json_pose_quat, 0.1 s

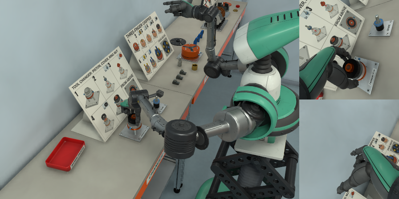R 549 -222 469, 88 46 -8, 46 -89 -3, 72, tips 15 -12 123, 15 106 124, 6 44 75, -10 40 66, -21 39 60. L 524 178 89, 0 1 -100, -75 66 1, 66, tips 15 -6 125, 24 -87 126, 6 -87 125, -10 -41 65, -22 -40 58. Base. Camera 16 1073 966, 35 -72 -60, -90 -43 0
{"right": {"position": [0.549, -0.222, 0.469], "rotation": [0.170, -0.717, -0.164, -0.656], "gripper": 0.072, "thumb": [0.015, -0.012, 0.123], "index": [0.015, 0.106, 0.124], "middle": [0.006, 0.044, 0.075], "ring": [-0.010, 0.040, 0.066], "little": [-0.021, 0.039, 0.060]}, "left": {"position": [0.524, 0.178, 0.089], "rotation": [0.003, -0.415, 0.910, 0.005], "gripper": 0.066, "thumb": [0.015, -0.006, 0.125], "index": [0.024, -0.087, 0.126], "middle": [0.006, -0.087, 0.125], "ring": [-0.010, -0.041, 0.065], "little": [-0.022, -0.040, 0.058]}, "base": [0.000, 0.000, 0.000]}

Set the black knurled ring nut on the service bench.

{"right": {"position": [0.550, -0.222, 0.469], "gripper": 0.071, "middle": [0.006, 0.044, 0.074], "ring": [-0.010, 0.040, 0.067]}, "left": {"position": [0.525, 0.178, 0.088], "rotation": [0.002, -0.251, 0.968, 0.002], "middle": [0.006, -0.087, 0.126], "ring": [-0.010, -0.040, 0.066], "little": [-0.022, -0.040, 0.059]}}
